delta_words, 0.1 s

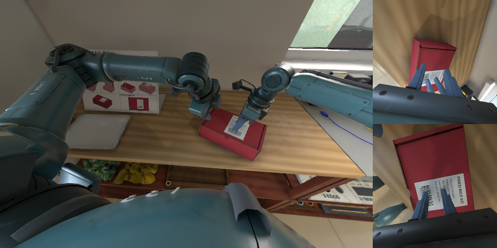R 203 353 340, -18 98 11, 53 0 85, 28. L 89 292 348, 35 85 39, 44 -52 73, 40. Base. Head 21 46. Camera 447, 0 72 70, 100 0 0

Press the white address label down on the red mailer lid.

R down 10 near 2 tipaway 0 L left 47 up 4 away 23 tipnear 7 cw 1 tipleft 3
